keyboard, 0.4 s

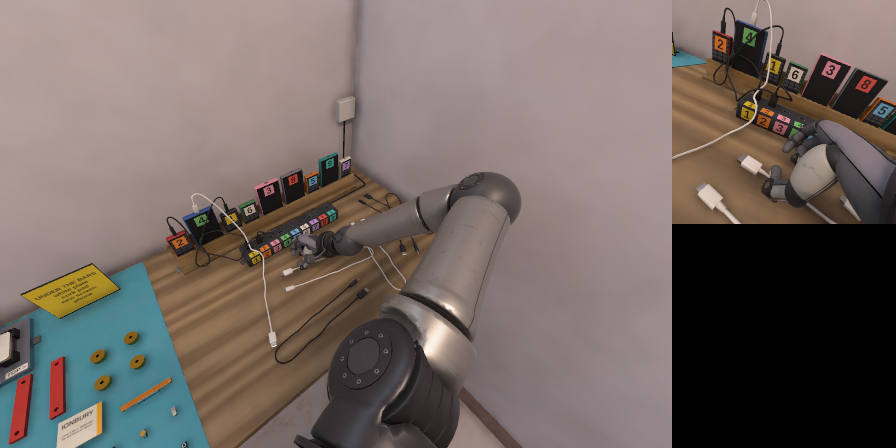R -110 610 442, -47 86 -18, -49 -8 87, 12, tips 15 22 90, 14 57 92, 5 36 62, -8 34 55. Base. Head -63 46. Camera 1493, 0 72 69, 100 0 0

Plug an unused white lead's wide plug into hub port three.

> a19 f19 s13 e1
